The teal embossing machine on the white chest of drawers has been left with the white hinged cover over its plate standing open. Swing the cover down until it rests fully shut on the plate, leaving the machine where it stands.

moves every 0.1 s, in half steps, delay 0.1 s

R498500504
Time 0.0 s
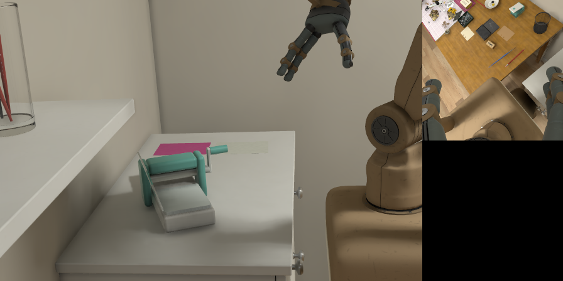C518 R540552492466573441431523568106t500437622i510562623m490562623e593530490

R491504509t500506500i500494500m500494500
R478510520502500500500t500512500i500489500m500489500
R461518532504502500500t500511500i500489500m500489500
R446524543506506503500t500509499i500490499m500490499
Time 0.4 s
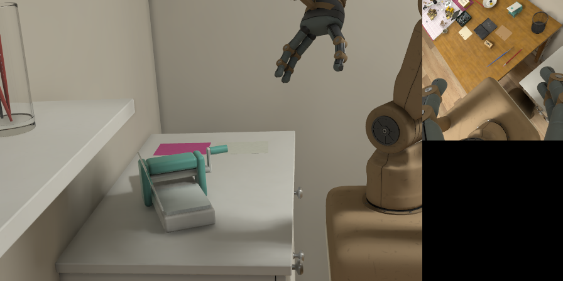C518 R536553494466574442431523569094t500445623i510554624m490554624e591529492

R433530548508508503500t500507499i500490499m500490499
R425534549510512503500t500506500i500489500m500489500
R423538551510514505500t500506500i500488500m500488500
R423540551509516507500t500506500i500488500m500488500
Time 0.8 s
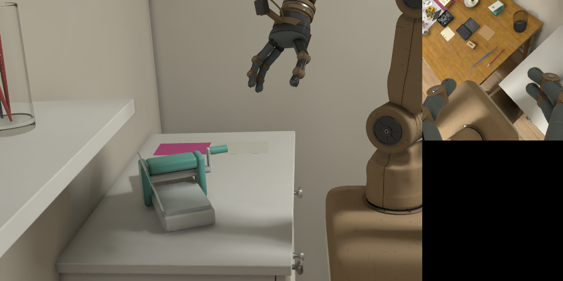C518 R522561504462576448435518574073t500454622i510541623m490541623e585526500

R423542551511520507500t500507500i500488500m500488500
R423544549514520505500t500508500i500488500m500488500
R423546549513520507500t500509500i500488500m500488500
R425546549513522507500t500509500i500488500m500488500
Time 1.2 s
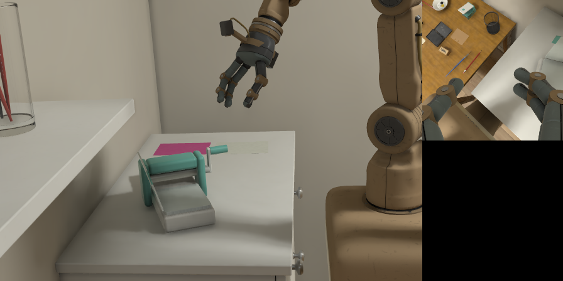C518 R505570515453579460445509583051t500462622i510527623m490527623e576526507

R427548549513522507500t500509500i500489500m500489500
R427550549513522507500t500512500i500495500m500495500
R429548548513522507500t500512500i500496500m500496500
R436548544513522507500t500512500
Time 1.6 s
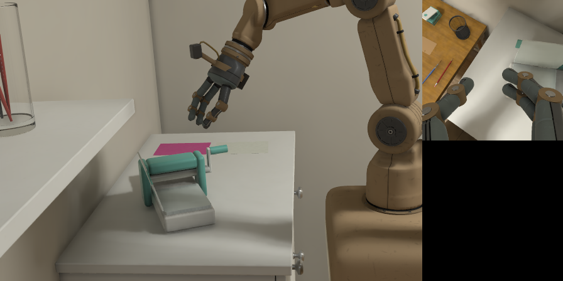C518 R489581525445579475458499591028t500475622i510517623m490517623e567527512

R446540539513518507500t500508498i500491498m500491498
R459530530511514507500t500502500i500499500m500499500
R476518518508510505500t500505499i500497499m500497499
R491508507t500501501i500503501m500503501
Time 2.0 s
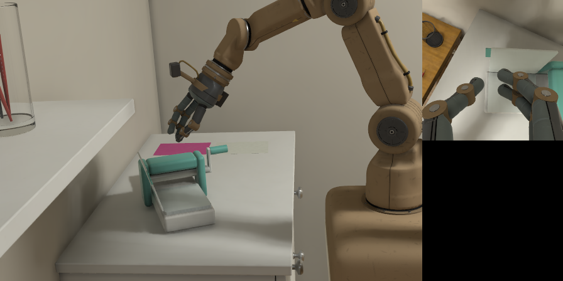C518 R478589532439578488469490595014t500483622i510512623m490512623e558530516

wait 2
Ri500501500m500501500
hold
R498500504
R497500506
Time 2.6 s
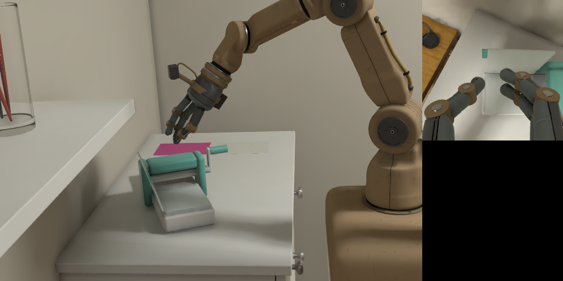C518 R478590533438578490470489595015t500485623i510514623m490514623e558530516

hold
hold
R498500504
R481504506498500502500
R461510510
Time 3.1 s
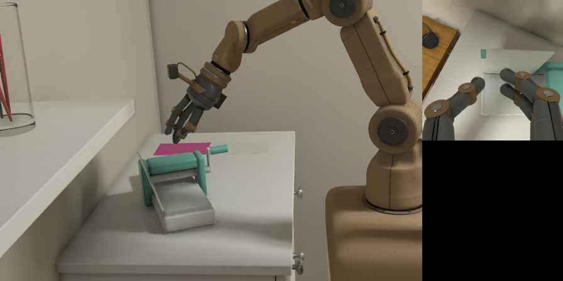C518 R477590533438578490470489595015t500485623i510514623m490514623e558530516

R443518513500500504500
R430524514499500506500
R428532513499500506500
R431540512499500506500
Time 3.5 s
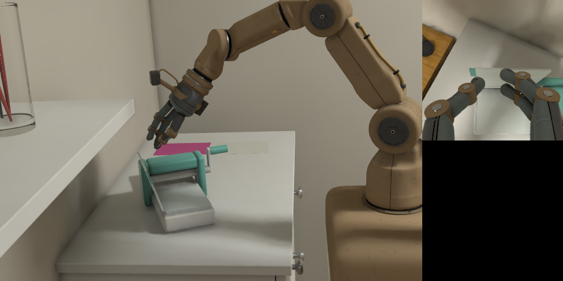C518 R466593535437577489470489595015t500485623i510514623m490514623e548536520

R437546508499500506500
R445552503499500506500
R460546500
R476534500
